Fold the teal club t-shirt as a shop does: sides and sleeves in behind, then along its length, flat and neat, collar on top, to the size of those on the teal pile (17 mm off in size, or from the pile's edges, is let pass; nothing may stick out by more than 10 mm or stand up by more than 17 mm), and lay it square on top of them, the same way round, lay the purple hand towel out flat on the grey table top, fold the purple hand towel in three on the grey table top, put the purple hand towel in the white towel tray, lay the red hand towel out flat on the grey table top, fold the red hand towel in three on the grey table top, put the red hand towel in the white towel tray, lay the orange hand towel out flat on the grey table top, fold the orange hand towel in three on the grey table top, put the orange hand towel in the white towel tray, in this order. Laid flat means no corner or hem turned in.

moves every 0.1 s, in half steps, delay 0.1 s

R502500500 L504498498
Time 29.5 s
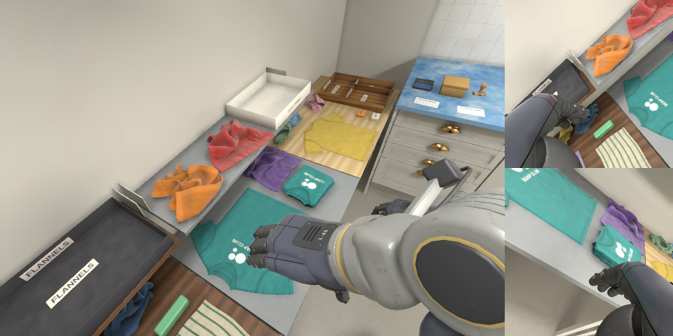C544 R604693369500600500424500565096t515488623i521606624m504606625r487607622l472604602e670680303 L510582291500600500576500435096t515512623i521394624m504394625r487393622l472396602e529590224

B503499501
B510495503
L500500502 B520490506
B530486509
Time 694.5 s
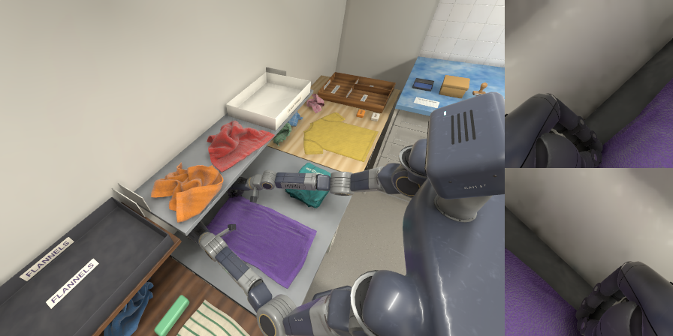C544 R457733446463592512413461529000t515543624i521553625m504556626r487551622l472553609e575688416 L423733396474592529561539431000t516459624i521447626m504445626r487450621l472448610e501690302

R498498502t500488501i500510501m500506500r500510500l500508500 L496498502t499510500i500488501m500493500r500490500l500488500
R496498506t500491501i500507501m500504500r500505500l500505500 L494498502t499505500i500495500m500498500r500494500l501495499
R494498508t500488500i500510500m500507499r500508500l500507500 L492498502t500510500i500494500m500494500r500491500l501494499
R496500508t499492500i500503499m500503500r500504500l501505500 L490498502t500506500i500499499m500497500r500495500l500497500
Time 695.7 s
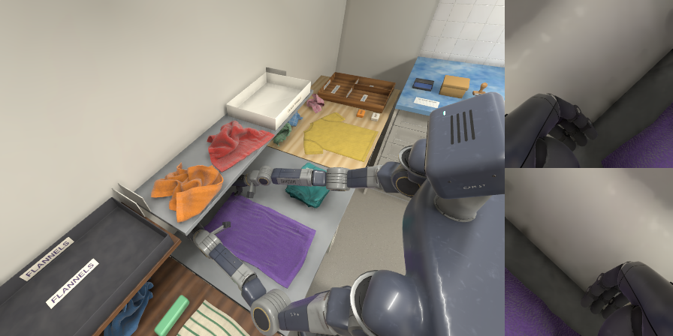C544 R454729450464593512412462529041t513515624i521571625m504571625r487572622l473574609e572683419 L419729397475592529562538431040t514484624i521429625m504429625r488428622l472427609e498686304

R514462490t501505501m500501500l500501500 L514462492t501496501
R522472486i500502500m500502500r500501500l500502500 L522470486i500498500r500498500l500498500
R532478480r500501500l500501500 L532478478m500499500
R542478474t501500500i500501500m500502500r500502500l500502500 L540480470t501500500i500499500m500499500r500498500l500498500
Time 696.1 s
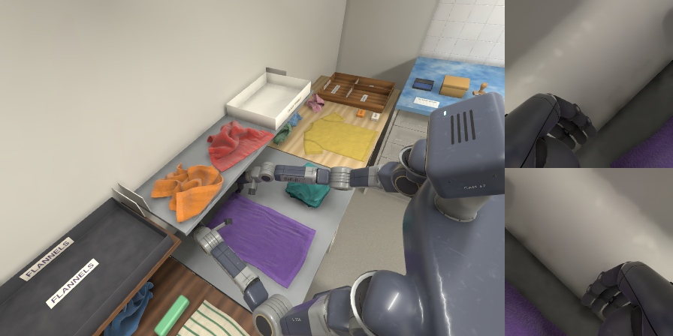C544 R459722447464593512412462529039t514520625i521573625m504573625r487573622l473576609e577686420 L423722394475593528562537431039t514480625i521427626m504427625r488426622l472424609e500690300

R554480468i500501500l500501500 L550482464m500499500
R556484466 L554484462
R536490478 L536490476
hold
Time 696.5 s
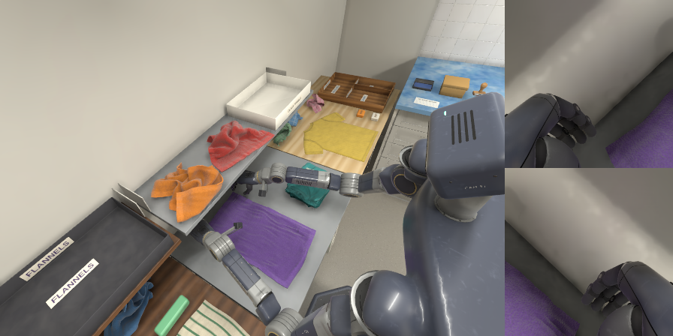C544 R469719441464592512412462529040t515519624i521574625m504575625r487575622l472577609e587693417 L433719387474593528562538431040t515481625i521426626m504426625r488425622l472423609e508697293

R500502500
hold
hold
hold
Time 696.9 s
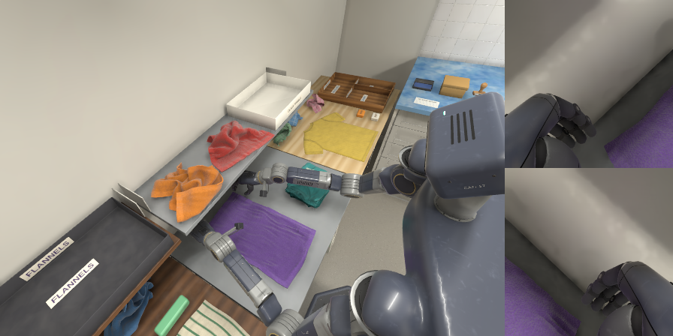C544 R469719442464593512412463529040t515519624i521574625m504575625r487575622l472577609e587693417 L433719387475593528562537431040t515481625i521426626m504426625r488425622l472423609e508697293

R504498496 L504496496
hold
R502498498 L502498498
hold
hold
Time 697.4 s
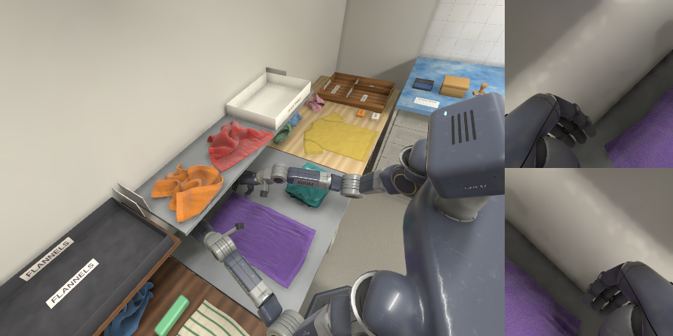C544 R469719441464593512412463529040t515519624i521574625m504575625r487575622l472577609e587693417 L433719387475593528562537431040t515481625i521426626m504426625r488425622l472423609e508697293

hold
R534488476i500501500l500501500 L536488480i500499500m500499500
R566480454500500498500t500499500m500501500r500501500e550532474 L570480460500500498500t500501500i500498500r500499500l500499500
R580476446i500501500l500501500e556534466 L584478450498500498500m500499500
R580478446500500498500i500501500m500501500r500502500l500501500 L582478450t500502500m500499500r500498500l500498500
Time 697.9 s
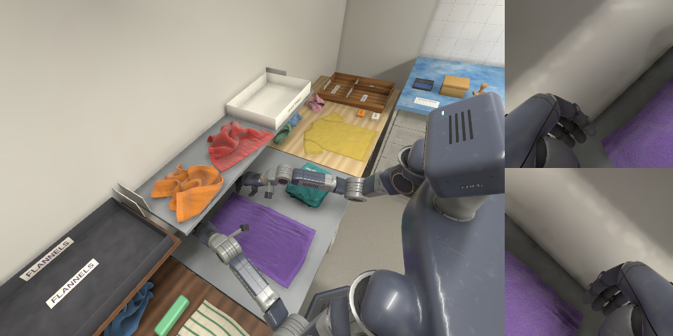C544 R478716435465593512412463529041t515519624i521575625m504575625r487575622l472577609e596699411 L442716381475593528562537431041t515481625i521425626m504425625r488425622l472422609e517703288

R576486448498500496500t500499500m500501500r500501500l500501500 L580484452498500498500m500499500r500499500l500499500
R574490448t500499500i500501500m500501500r500501500l500502500 L578490454i500499500m500498500r500499500l500499500
R574492448i500501500m500501500 L576492454496500498500m500499500r500499500
R574494448500500496500t500499500i500501500m500501500r500501500 L578494454496502496500t500501500i500499500m500499500l500499500
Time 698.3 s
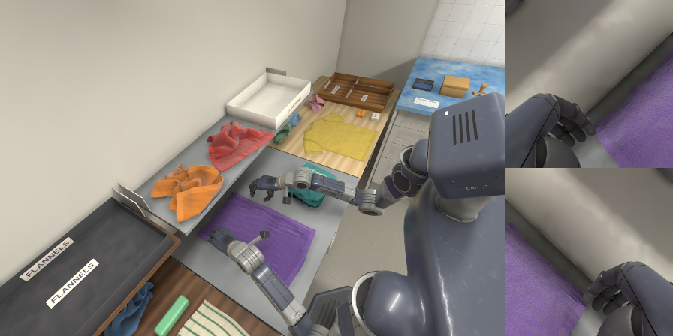C544 R495713424466593511411464530043t515518624i521576625m504576625r487577622l472579609e607707396 L460713371476593527562536430044t515483625i521424626m504423625r488423622l472421609e535708284

R574496450498500492500 L578498454496502496500
R574500450496498490500t500499500i500501500m500501500r500501500 L578500454494500494500i500499500m500499500r500499500l500499500
R574504452496498490500 L576502456492500494500
R572504452498500490500t500499500i500501500m500501500r500501500l500501500 L574504456492500494500t500501500r500499500l500499500
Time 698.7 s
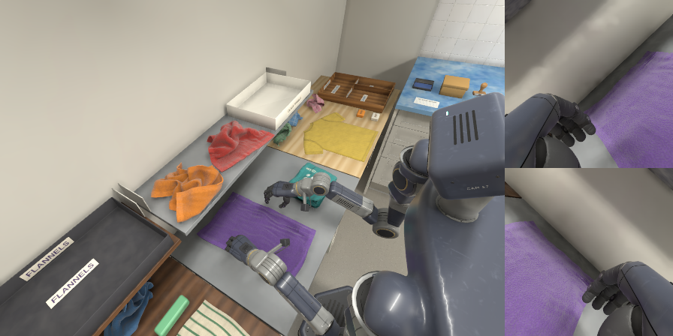C544 R511713413470595509410469530045t515517624i521577625m504577625r487578622l472580609e612710372 L477713361479595524563532429046t515483625i521423626m504423625r488422622l472420609e555710284

R572506450498500490500 L574506456492500492500
R568508454498500490500 L570508460492500492500e590480506
R542506470498500494500e512480440 L544506476e558486506
Re514498498 Le518496502
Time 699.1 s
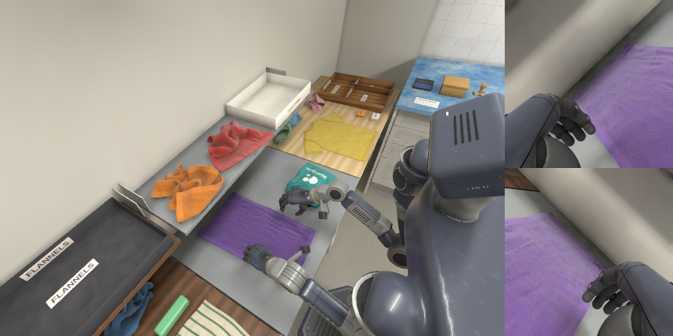C544 R525714403476597508408475531047t514516624i521578625m504578625r487578622l472580609e615705348 L492714352484597519565525428047t515484625i521423626m504422625r488422622l472420609e573706285

Re516508526 L500500500
R500500502e514508528
Rt501499500i500501500r500501500e514506522 L502500500t500501500i500499500m500499500r500499500
R524502484500500498500 L526502486498500498500
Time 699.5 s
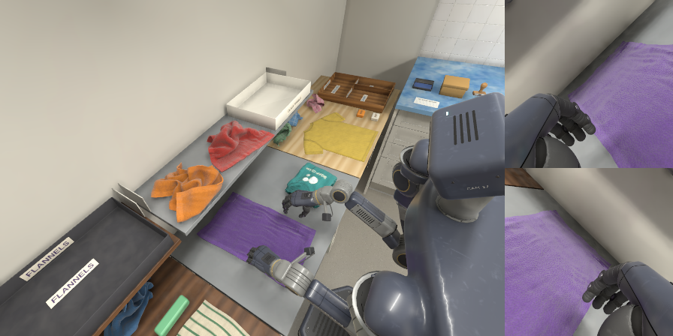C544 R526714403477597508408476531047t515516624i521578625m504578625r487578622l472580609e618706353 L492714352484597518565524428047t515484625i521423626m504422625r488422622l472420609e573706285

R552506464498500494500m500501500l500501500e536474444 L556508470494500496500l500499500
R568512452496500492500t500499500e552460432 L572512460494500496500
R570516452496500490500t500499500i500501500m500501500r500501500l500501500e564452440 L574514458494500494500t500501500i499499500m500499500r500499500e586448466
R570520454498500490500e570444446 L572518460492500494500e570446446
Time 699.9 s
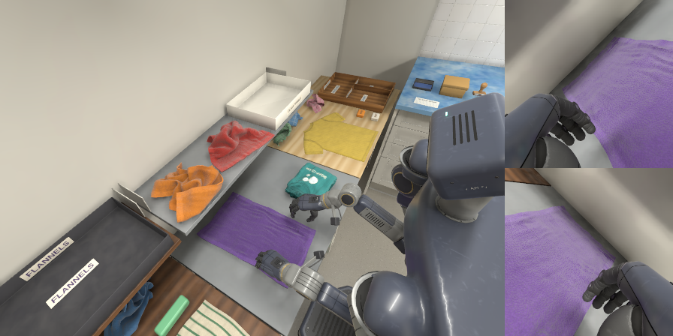C544 R537716395481598506407480531048t515515624i521578625m504579625r487579622l472581609e629698340 L504716346487598515565520427048t515485625i521422626m504421626r487421621l472419609e591697281

R566522456498500490500e572436448 L568522460492500494500i500499500
R546516468 L548516472
R520506488 L520506488498500498500
hold
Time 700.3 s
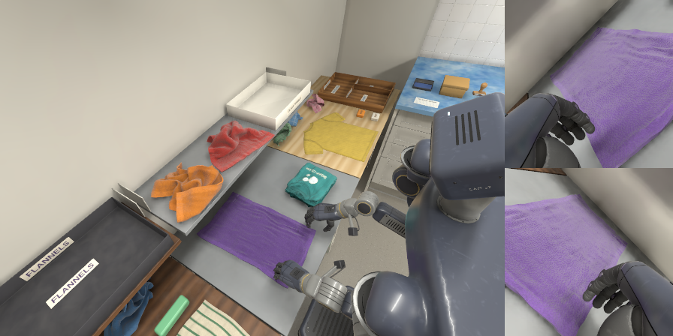C544 R549720387486599505406485532049t515515624i521579625m504579625r487580622l472581609e640687332 L517720339490599511566515426050t515486625i521421626m504421626r487420621l472419609e602687273

hold
hold
hold
R500500498
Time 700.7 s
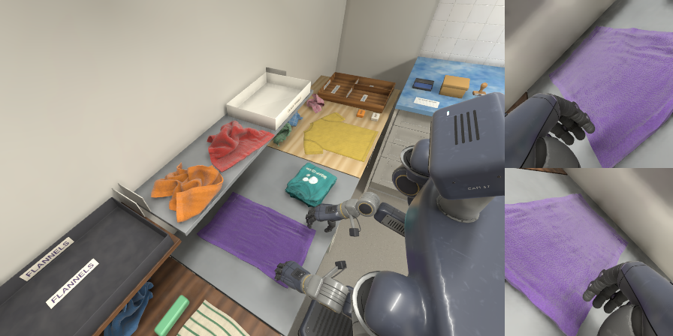C544 R549720388486599505406486532049t515515624i521579625m504579625r487580622l472581609e640688332 L517720339491599511566514426050t515486625i521421626m504421626r487420621l472419609e602687274

R498502500 L500502502
hold
hold
hold
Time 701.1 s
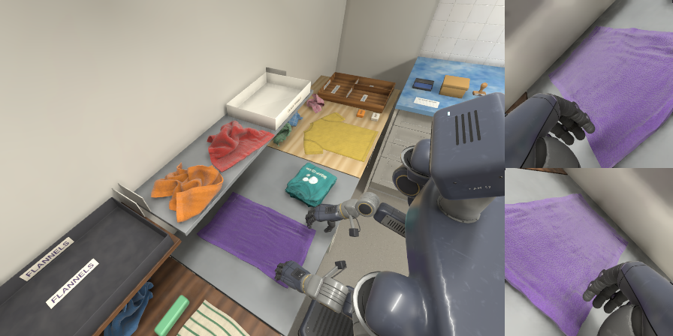C544 R549720388486599505406486532049t515515624i521579625m504579625r487580622l472581609e640688332 L517720339491599511566514426050t515486625i521421626m504421626r487420621l472419609e602688274

R484526510498498496500t500502500i500498500m500498500r500498500l500499500 L486526510498500498500t500498500i500502500m500502500r500502500l500501500
R470550518498498494500t500504500m500499500r500496500l500496500 L472550520496500496500t501495500r500504500l500503500
R470550520498500494500t500503500i500497500m500497500l500498500 L472552520496500496500t500496500i500503500m500503500r500503500
R480542514t500504500m500498500l500498500 L480542512496500496500t500496500r500502500
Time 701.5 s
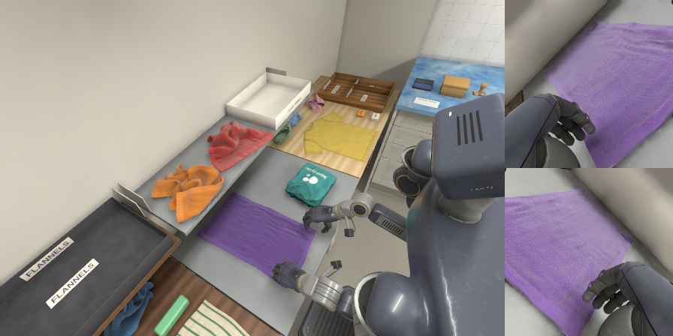C544 R545727390489599504406489531046t515517624i521578625m504578625r487577622l472579609e635694337 L513727342493599509566511426045t515483625i521422626m504422626r487423622l472421609e596693277

R492532506500500498500t500509498i500495499m500497499 L492532504t500491498i500506499m500503499
R500524500t500503500i500498500m500499500 L500524500t500501500i500501500m500501500
R502516498t500498500i499500500 L504516500t500503500
R502512498i500502500 L502510500
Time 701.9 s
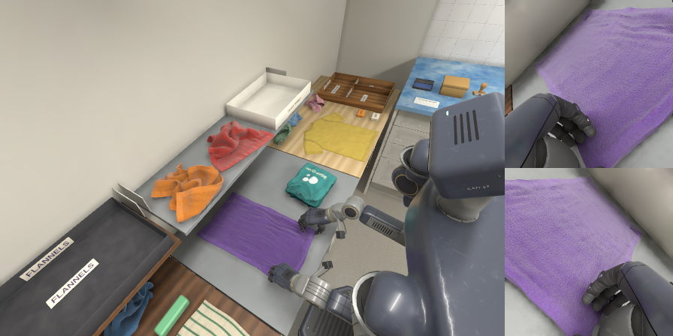C544 R543734392491600503405491531037t515523624i521574625m504575625r487576622l472578609e634695338 L511734343494600507566510426038t515478624i521426625m504425625r488424622l472422609e594694277

Rt500495501i500501500 L502508500
Rt500495501 Lt500505501
Rt500494501 Lt500506501
Rt500497501i500497500m500498500r500497500l500497500 Lt500504501i500501500r500504500l500504500
Rt500502500i500498500r500494500l500494500 Lt501497500i500504500m500502500r500507500l500507500
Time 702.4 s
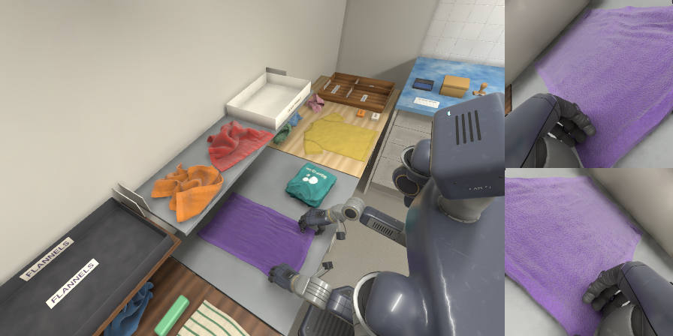C544 R543734392491600503405490531038t515522624i521575625m504575625r487575622l472577609e634695338 L511734343494600507566510426039t515478624i521425626m504424625r488425622l472423609e594694277

Rt500508499i500495499m500497499 Lt501491499i500506499m500503499
Rt501512498i500494499m500496499r500496500l500496500 Lt501487498i500508499m500505499
Rt501511498 Lt501489498m500505499r500503500l501503500
R498504500t501509498i500495499m500496499r500497500l500497500 Lt501492498i500505499m500505499r500503500l501503500
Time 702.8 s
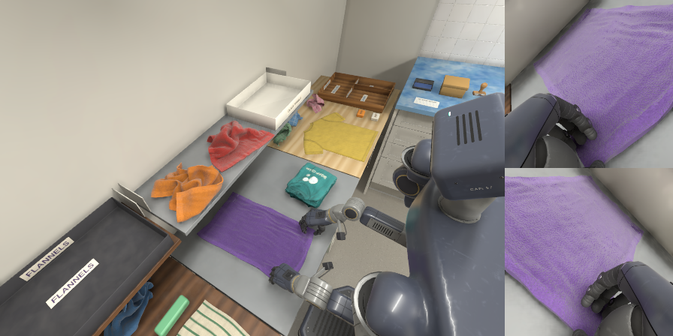C544 R543735392491600503405491531022t516532622i521569624m504571624r487570622l472572609e634695338 L511735343494600507566509426021t516467622i521433625m504429625r488431621l472429609e594695277

Rt500504500m500497500r500497500l500497500 Lt500498500m500504500r500504500l500504500
Rt499499501i500498501r500497500l500497500 L502502498t500502501i500501500m500502500r500503500l500504500
Rt499496502i500500501r500497500l500497500 Lt499505502m500501501r500503500
Rm500499501r500497500l501497500 Ll500502500
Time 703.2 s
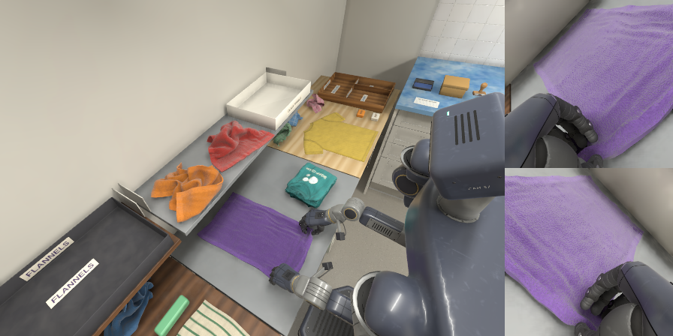C544 R543735392491600503405490531017t516535622i521566625m504569624r487566622l472568609e634695338 L511735343494600508566510426017t516465622i521435624m504432625r488435622l472434609e594694277

Rt499496501 Lt500505502r500502500
Rt499495501r501500500 Lt500505501i500499500r500499500l500499500
Rt499493502i500499501m500498501r500502500l500502500 Lt499506502i500500501m500502500r500497500l500497500
Rt500499501m500499500r500499500l500499500 Lt500501501m500501500r500501500l500501500
Rt500505499i500497499m500498499 Lt500496500i500502500m500502500
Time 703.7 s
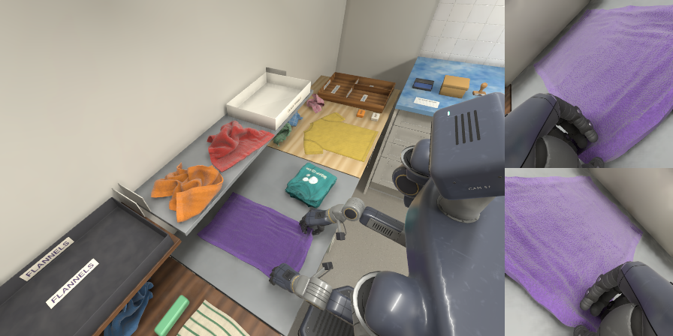C544 R543735392491600503405490531019t515533623i521566626m504567626r487565622l473567609e634695338 L511735343494600508566510426018t515467623i521435625m504433625r488435622l472433609e594694277

Rt500507499i500496499m500497499r500496500l500497500 Lt500493498i500504499m500503499r500503500l500503500
Rt500507498i500496499 Lt500493498i500504499r500502500l500502500
Rt501507498i500496499m500497500 Lt501493498i499505499m500504499r500502500l500502500
Rt501507498i500495499m500497500r500499500l500498500 Lt501494499
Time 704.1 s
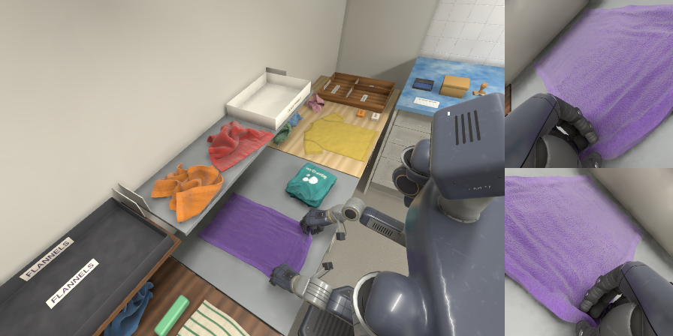C544 R543735392491600503405490531008t516540622i521562624m504565625r487561622l473564609e634695338 L511735343494600508566510426009t516461622i521438624m504435624r488438622l472436609e595694277

Rm500497499r500499500 Li500504499
Lt501495498i500504499m500502500r500501500l500502500
Rt500504499i500496499m500498500r500498500l500498500 Lt501494498i500505499m500503500r500502500
Rm500498500
hold
Rt500504499m500498500r500499500l500499500 Lt500494498m500503499r500501500l500501500
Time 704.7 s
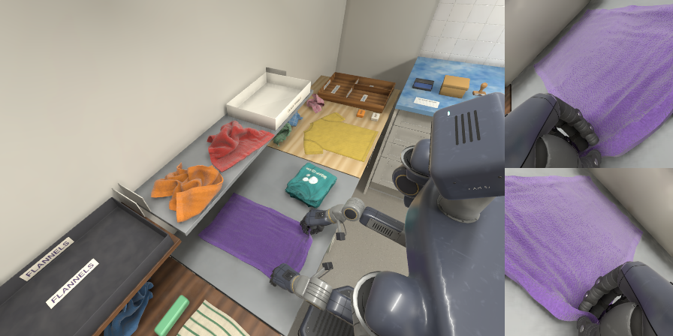C544 R543735392491600503405490531003t516543622i521560624m504562624r487558622l473560609e634695338 L511735343494600508566510426005t516458622i521440625m504438624r488442621l472439609e595694277

Ri499495499 Li500505499
Rm500498500r500499500 Lr500501500
Rt500505498m500497499r500499500l500499500 Ll500501500
Ri500494498r500499500 Lr500501500
Rt500506498r500499500l500499500
hold
Lm500503500
hold
Lt500493498m500503499
Ll501501500
Li500505499r500501500
R502496500 L500498500i500506498m500503499
R500490502 L498492500t500493497l500501500
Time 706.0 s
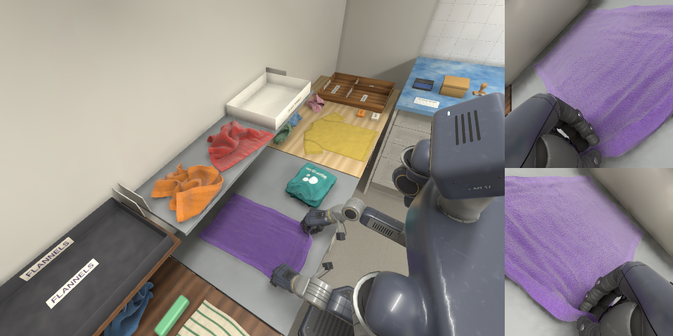C544 R543735391491600503405490531002t516543622i521560625m504560624r487557622l472559609e634695338 L511734343494600507566510426004t516458622i521440625m504439625r488443621l473441609e594694277

R498486504 L496486500498500500500m500504499
R496480504 L496482502
R496478502 L494478504
R494478504500500498500 L494476504
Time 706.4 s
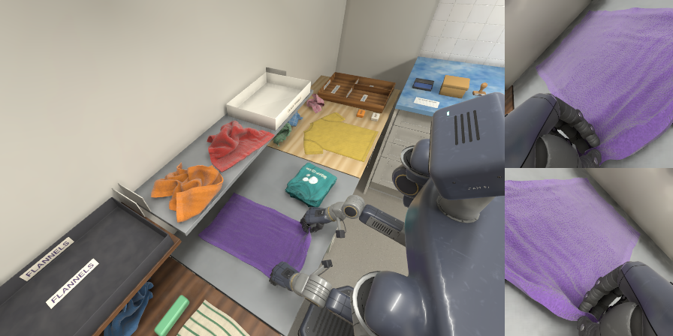C544 R542730392491600503405491531002t516543622i521560625m504560624r487557622l472559609e633696339 L510730343494600507566509426003t516458622i521441625m503440625r488444621l473442609e592696278

R492474506 L490474506
R488470508 L486470508
R482466512 L482466512
R476464516 L476464516
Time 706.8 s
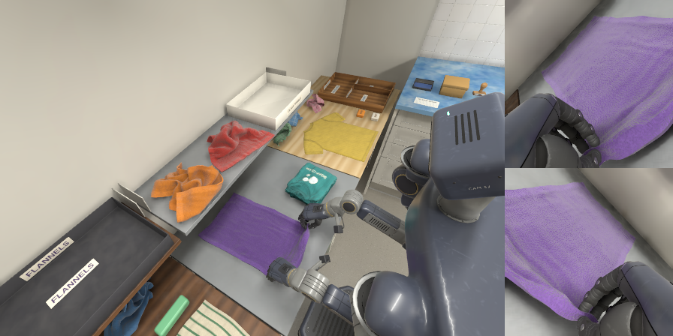C544 R539724394492600503405491531002t516543622i521560625m504560624r487557622l472559609e629701345 L507724345494600507566509426003t516458622i521441625m503440625r488444621l473442609e586700280

R472464518 L472464518
R470466520 L470464520
R468468522498500500500 L468468522500502498500
R464470524 L466470524
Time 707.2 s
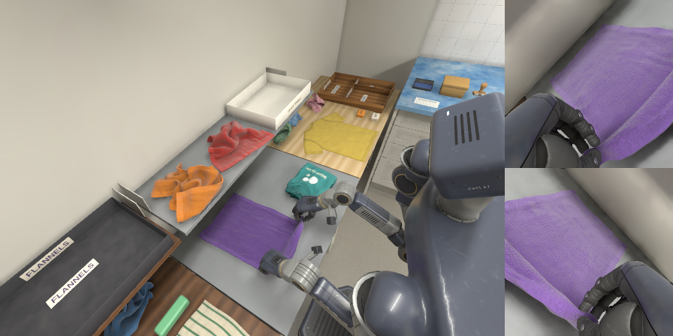C544 R533717399492600503405492531002t516543622i521560625m504560624r487557622l472559609e620707359 L500717350494600506566509425003t516458622i521441625m503440625r488444621l473442609e569707282

R460470526 L460472526
R454472530500500498500 L456472530498500500500
R450474534 L450474534
R450476532 L450476532500500498500
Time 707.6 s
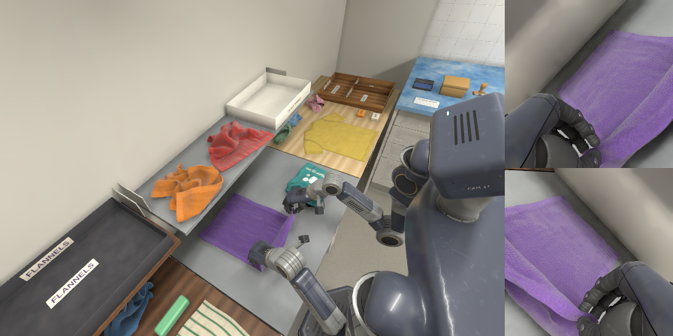C544 R522711406493600503405493531002t516543622i521560625m504560624r487557622l472559609e608710379 L490711356495600505566507425003t516458622i521441625m503440625r488444621l473442609e544710284

R470484518 L470484520
hold
R504498498
hold
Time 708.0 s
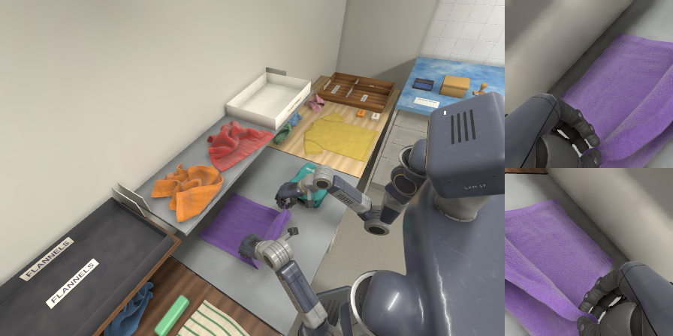C544 R518709408493600502405493531002t516543622i521560625m504560624r487557622l472559609e605709385 L486709359496600505566507425003t516458622i521441625m503440625r488444621l473442609e536709285

hold
hold
L498500500
R502500500 L500500498
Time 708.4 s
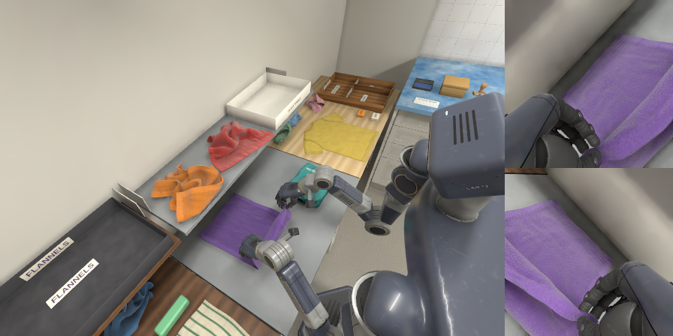C544 R518709408493600502405493531002t516543622i521560625m504560624r487557622l472559609e605709385 L486709359496600505566507425003t516458622i521441625m503440625r488444621l473442609e536709285

hold
L502500498
hold
hold
hold
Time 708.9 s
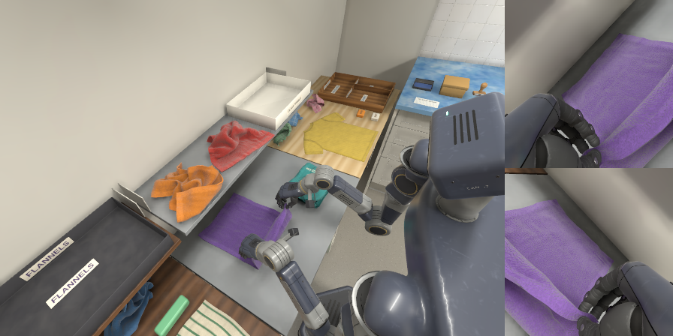C544 R518709408493600502405493531002t516543622i521560625m504560624r487557622l472559609e605709385 L486709359496600505566507425003t516458622i521441625m503440625r488444621l473442609e537709285

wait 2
R498500502 L498500502
R478506516500500498500e486494532 L478504514498500500500
R458512530498500498500 L456510526e442488506
R450516536498500498500 L448516532498500498500
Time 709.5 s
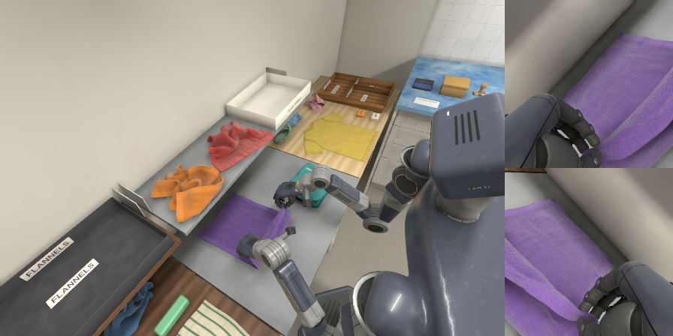C544 R514711412494600502405494531002t516543622i521560625m504560624r487557622l472559609e602708391 L481711362496600504566506425003t516458622i521441625m503440625r488444621l473442609e530707286

R452518532500500498500 L450518530498498498500
R458518528500500498500 L458518528498500498500
R464518526500500498500 L464520524
R468520522498500498500 L466522522498500498500
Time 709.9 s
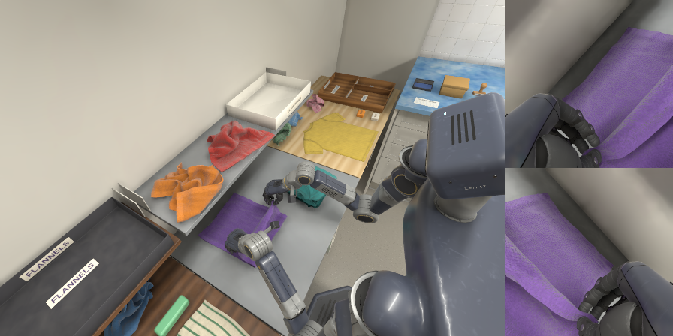C544 R503716419497600501405497531002t516543622i521560625m504560624r487557622l472559609e595705398 L470716369498600502566503425003t516458622i521441624m503440625r488444621l473442609e521704288

R470524520498500496500 L468524522496500498500
R470528520498500496500 L470526520496500498500
R472530518500500496500 L472528518498500496500
R476530516500500494500 L476530516498500496500
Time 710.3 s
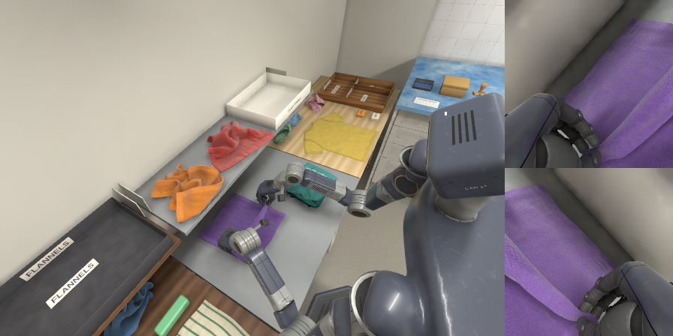C544 R497722423501600500405501531002t516543622i521560625m504560624r487557622l472559609e591703402 L464722373501600499566499425003t516458622i521441624m503440625r488444621l473442609e515701291

R478532514498500494500 L478532514496498498500
R480534514498500496500 L482536512496500498500
R484534510500500498500 L484534510496500498500
R492520504500500498500 L492520506
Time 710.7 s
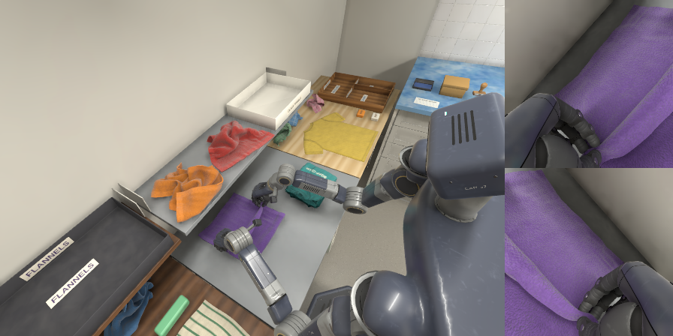C544 R492729426504600499405505531002t516543622i521560625m504560624r487557622l472559609e587701405 L459729376503600496566495425003t516458622i521441624m503440625r488444621l473442609e512700294

hold
L502498498
hold
hold
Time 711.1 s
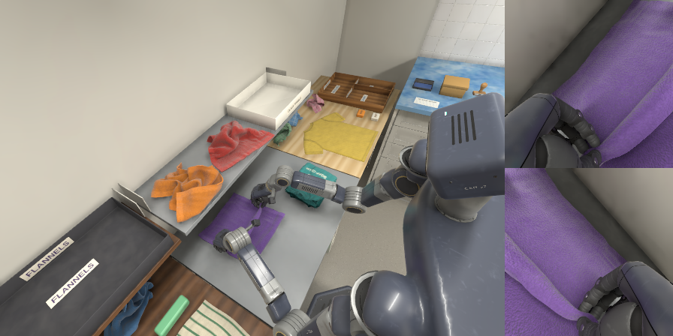C544 R492730426505600498405505531002t516543622i521560625m504560624r487557622l472559609e587701405 L459730376503600496566495425003t516458622i521441624m503440625r488444621l473442609e512700294

hold
R502498500 L502498498
L502496498
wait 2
R502498498 L502498500
hold
R510484494500500502500 L510484492
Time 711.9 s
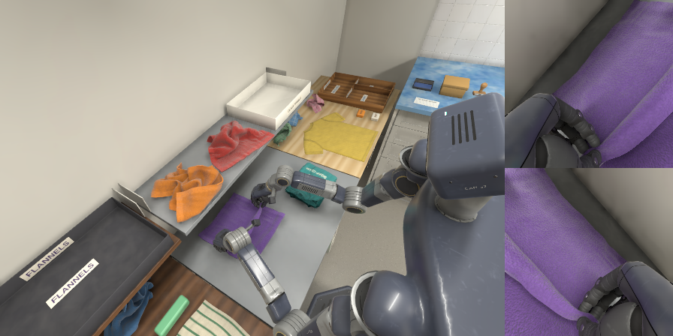C544 R492730426505600498405505531002t516543622i521560625m504560624r487557622l472559609e587701405 L459730376503600496566495425003t516458622i521441624m503440625r488444621l473442609e512700294

R524460486502500504500 L522460482504500502500
R536446480502500506500 L534448474506500504500
R542448476502500506500 L540450470504500504500
R546456472502500506500 L544456468504500504500
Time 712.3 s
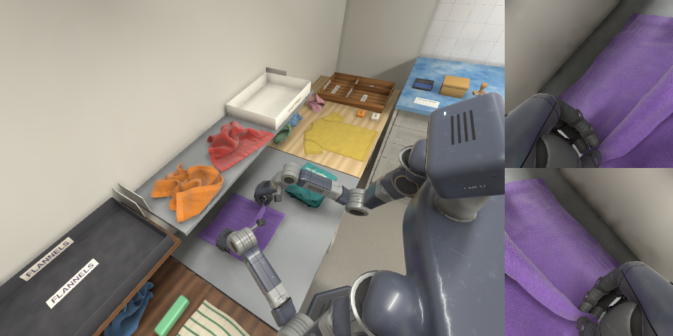C544 R498720422501600500405501531002t516543622i521560625m504560624r487557622l472559609e591703402 L465720372501600499566499425003t516458622i521441624m503440625r488444621l473442609e517702291

R552464466502500504500 L550464466504500504500
R558470462502500504500 L556470462e538516478
R562472460 L560472458502500502500e544516478
R556476464500500502500 L556476462502500502500
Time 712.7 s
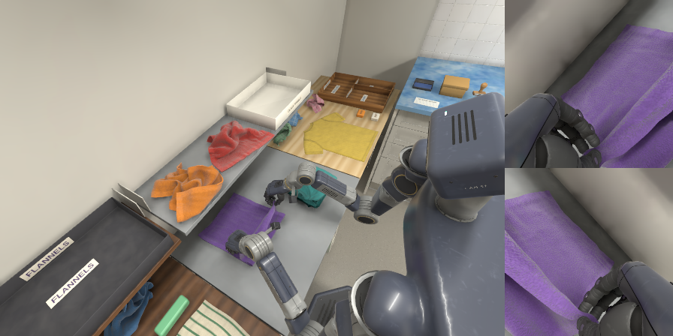C544 R510713415497600501405497531002t516543622i521560625m504560624r487557622l472559609e599707394 L477713364498600502567503425003t516458622i521441624m503440625r488444621l473442609e526706286

R542484472500500504500 L544484472502500502500
R518498488500500502500 L518496488
R490512506500500496500 L490512506498500498500
R468524520498500492500 L466526522496500496500
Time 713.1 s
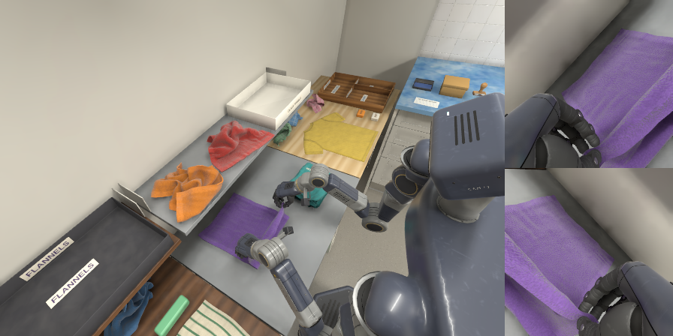C544 R514713412497600501405497531002t516543622i521560625m504560624r487557622l472559609e602708390 L480713362498600502567503426003t516458622i521441624m503440625r488444621l473442609e531707285

R454534530498500492500 L454534530494502496500
R454538530498500494500e476486538 L456536530494502496500
R462534526498500494500e480486534 L462534526496500496500
R470532522498500494500e480488526 L468532520496498496500
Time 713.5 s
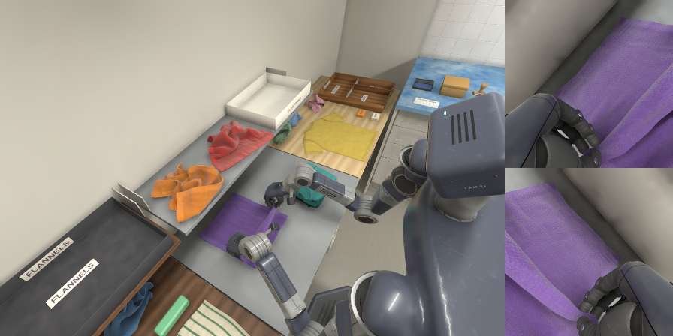C544 R504721419503600499405503531002t516543622i521560625m504560624r487557622l472559609e596705398 L471721368502600498566497425003t516458622i521441624m504440625r488444621l473442609e522704288

R470534518498500494500e478488522 L470534518496500496500
R470536520498500494500 L472536520494500496500
R472538518498500494500 L472538518494500494500
R482530514498500496500 L480530514
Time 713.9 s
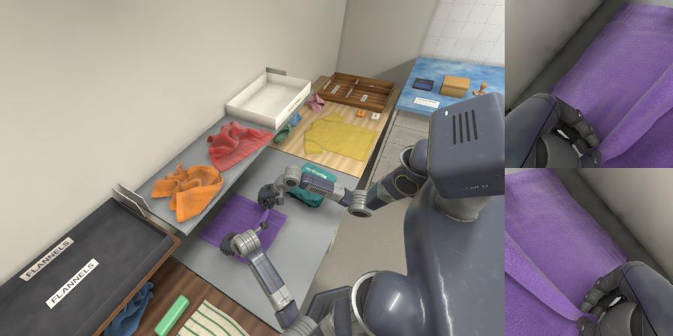C544 R498729422508600497405508531002t516543622i521560625m504560624r487557622l472559609e591702402 L465729372506600494566492425003t516458622i521441624m504440624r488444621l473442609e516701291

R494512506
L502500498
hold
hold
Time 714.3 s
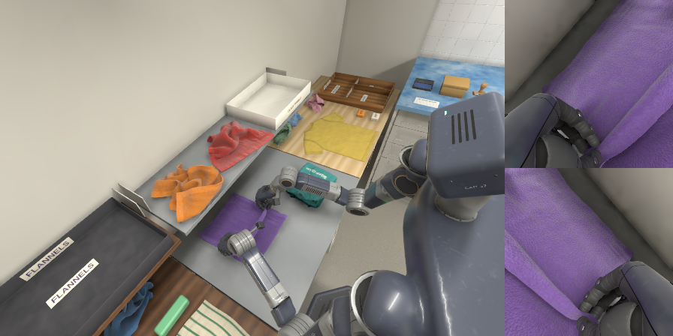C544 R498730423508600497405509531002t516543622i521560624m504560624r487557622l472559609e590702403 L464730372506600494566492425003t516458622i521441624m504440624r488444621l473442609e515701292

R500500500 L500500500
R498502500 L498502502t500493498
R498504502 L498502502
R498504502t500501499i500497499m500499500r500501500l500501500 L498502502t500498499i499502499m501500499r500498500l500498500
